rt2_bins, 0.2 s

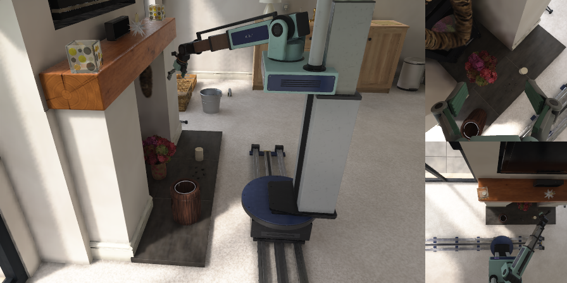R 668 -474 775, 40 -30 -87, -68 -73 -6, 96. Base. Camera 231 1437 1395, 9 -87 -49, -99 -10 -1

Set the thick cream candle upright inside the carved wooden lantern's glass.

0 128 128 114 128 128 128 1 128 128 128
